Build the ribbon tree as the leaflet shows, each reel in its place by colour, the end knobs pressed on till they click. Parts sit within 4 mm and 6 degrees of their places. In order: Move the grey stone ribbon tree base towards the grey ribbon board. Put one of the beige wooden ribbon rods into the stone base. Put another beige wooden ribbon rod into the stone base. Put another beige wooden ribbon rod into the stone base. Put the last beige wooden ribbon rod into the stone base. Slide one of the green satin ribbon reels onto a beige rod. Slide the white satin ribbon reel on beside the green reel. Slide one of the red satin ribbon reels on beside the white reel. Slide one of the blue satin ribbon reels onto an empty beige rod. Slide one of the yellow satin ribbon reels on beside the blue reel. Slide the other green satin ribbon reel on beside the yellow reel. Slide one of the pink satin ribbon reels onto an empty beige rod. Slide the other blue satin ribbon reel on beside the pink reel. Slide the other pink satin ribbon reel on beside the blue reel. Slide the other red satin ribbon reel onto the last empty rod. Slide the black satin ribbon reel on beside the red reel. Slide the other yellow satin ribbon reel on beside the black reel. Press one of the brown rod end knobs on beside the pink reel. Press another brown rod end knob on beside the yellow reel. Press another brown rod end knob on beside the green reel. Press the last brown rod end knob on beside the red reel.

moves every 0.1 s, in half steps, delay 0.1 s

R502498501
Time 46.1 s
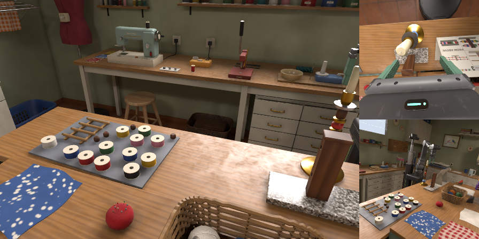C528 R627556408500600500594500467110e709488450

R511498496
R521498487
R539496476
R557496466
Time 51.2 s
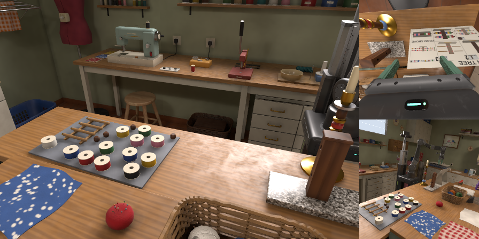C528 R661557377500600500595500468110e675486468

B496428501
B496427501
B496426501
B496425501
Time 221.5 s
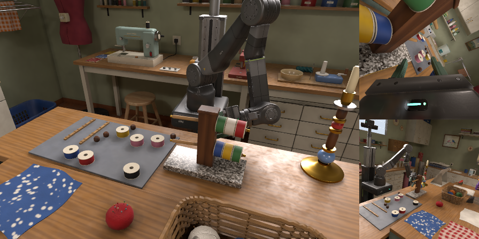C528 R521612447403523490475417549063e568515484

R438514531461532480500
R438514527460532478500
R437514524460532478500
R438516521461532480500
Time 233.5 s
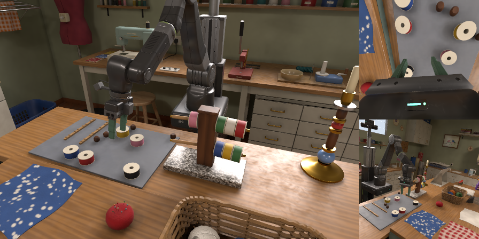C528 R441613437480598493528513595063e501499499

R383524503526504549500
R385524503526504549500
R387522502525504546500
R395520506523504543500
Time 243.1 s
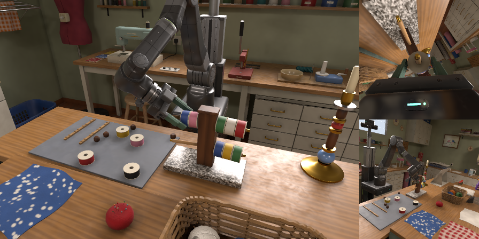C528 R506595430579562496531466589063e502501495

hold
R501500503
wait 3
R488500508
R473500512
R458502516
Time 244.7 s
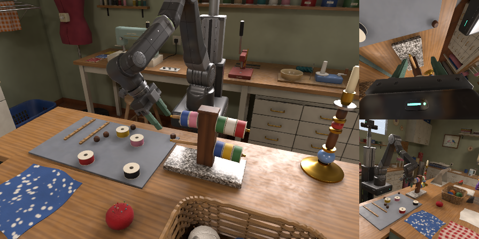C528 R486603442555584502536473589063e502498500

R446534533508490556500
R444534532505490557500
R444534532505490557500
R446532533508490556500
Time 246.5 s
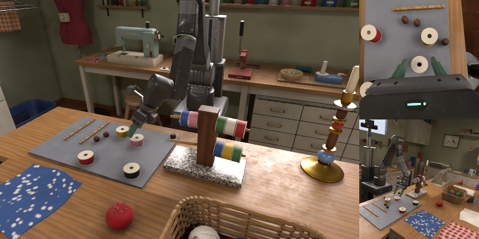C528 R454624460453587516533500594063e509499495

hold
R499512502
R497528501
R497542501
R499546502
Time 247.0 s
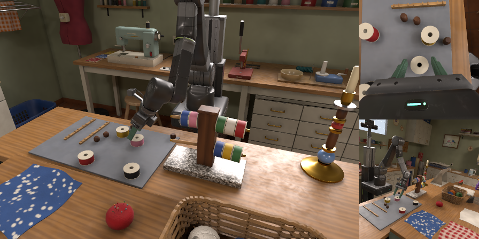C528 R454627460453587517533500594063e508501493

R501538503
R501522503
R501508503
hold
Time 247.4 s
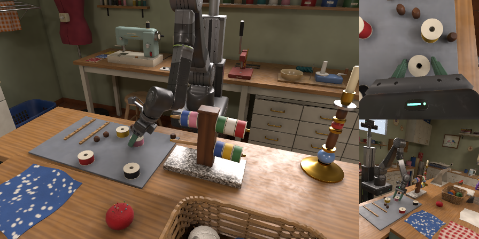C528 R453635460453587517533500594063e505505487

R502500501
R500500500500500500460
R500500500499500502460
R501500503499500502460
hold
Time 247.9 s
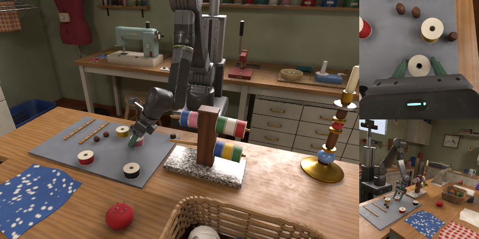C528 R453636460453587516533500594063e505505487

hold
hold
R500498500500500500460
R500498500500500500490
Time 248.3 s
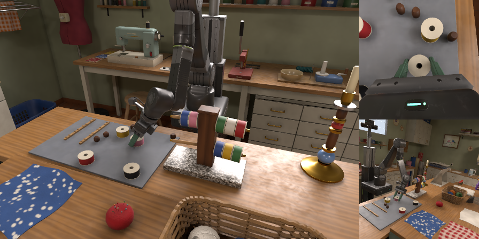C528 R453636460452586516533500594053e505505487

R502498501500500500490
R501498503500500500490
hold
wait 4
R502484501
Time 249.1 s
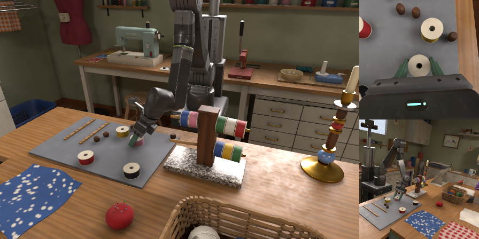C528 R453636460452586517533500594053e505505487

R502468501498500499500
R507454499498500495500
R511448494497500488500
R520452489493500477500
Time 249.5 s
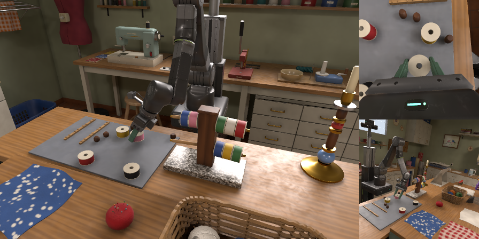C528 R454629459455588515533500595053e507502491

R525460487488500464500
R531462483484502453500
R537460481483502449500
R542458479482500446500
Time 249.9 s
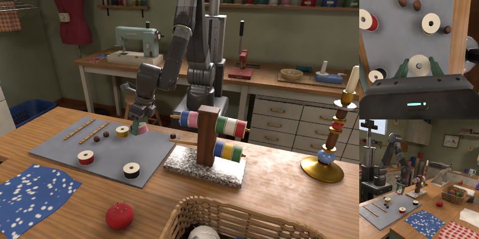C528 R460620456481598506533500594053e509496502

R545456476481500445500
R545454476480500443500
R545452476480500443500
R543452477481502444500
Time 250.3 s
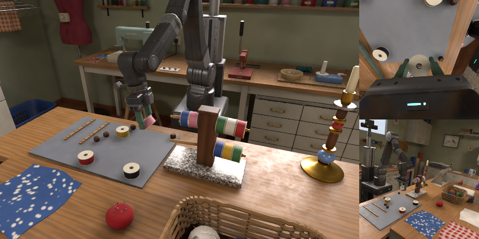C528 R469610451521597492533501594053e506494508

R543450477481502444500
R542448479481500444500
R539448480481500444500
R537450481482500446500
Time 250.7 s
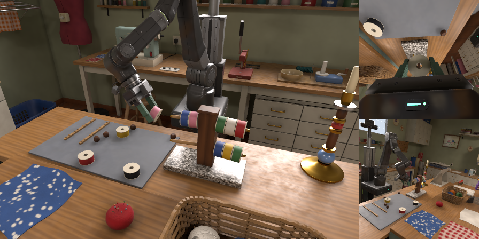C528 R478600445557579479534501594053e500495509

R534450482483502449500
R531454485485502456500
R525460487489500466500
R519470491495500478500
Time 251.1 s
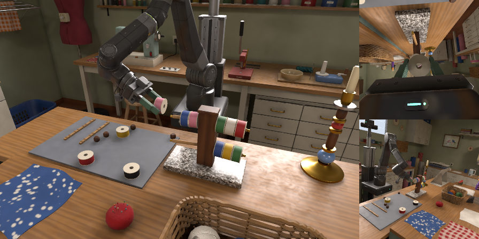C528 R485589441580552470535501594053e493498507

R513480495499500488500
R510488498
hold
hold
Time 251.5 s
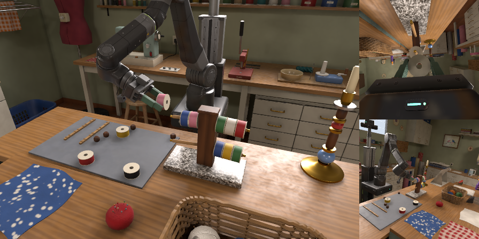C528 R487586440583546469535500594053e492498507

R502500501
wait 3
R503512499
R502528495
R503542488498500499500
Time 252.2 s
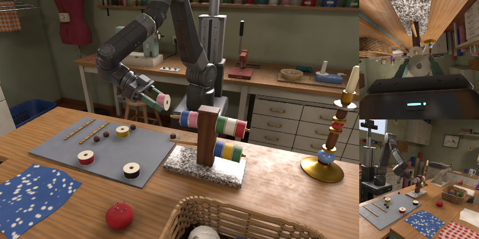C528 R488587439583546469535500594053e492499506

R504548486
R510536487500502500500
R517520490
R521506492
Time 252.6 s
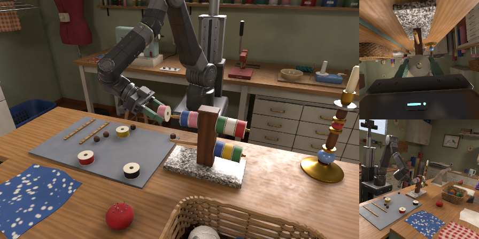C528 R488596436584545469535500594053e488502501

R520500494
R520498494
R522498495
R527496492
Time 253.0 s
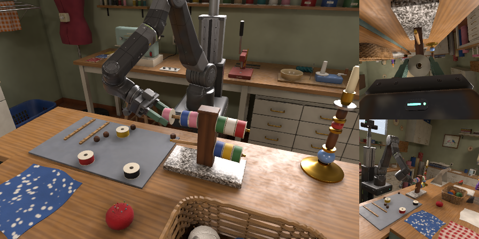C528 R492597434583546468536500593053e490502500

R530496491
R527496492
R522498495
R512498497
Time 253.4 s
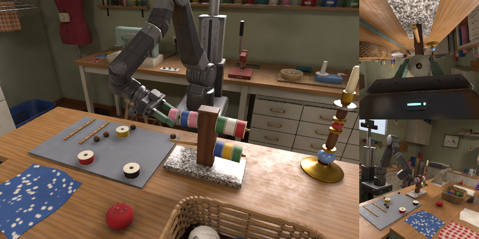C528 R498596432583546468536500593053e493501499

R506498501500500500510
hold
hold
hold
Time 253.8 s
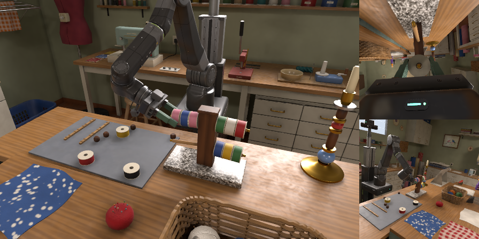C528 R500596432583546468536500593053e494501499

hold
R502498501
hold
hold
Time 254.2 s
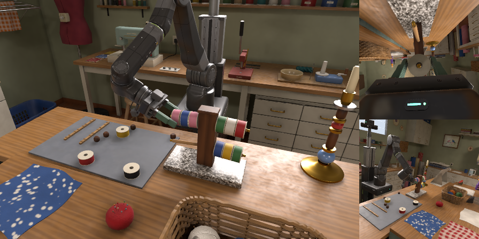C528 R500596432583546468536500593063e494501499

hold
R489500506
R473500512
R456502520500502500500
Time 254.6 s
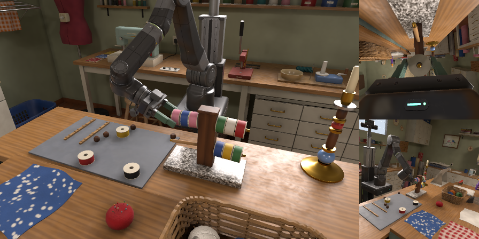C528 R498596432583546468535500593063e493501499

R446502522503506499500
R443504520515516496500
R446504518530526491500
R454506515538532488500
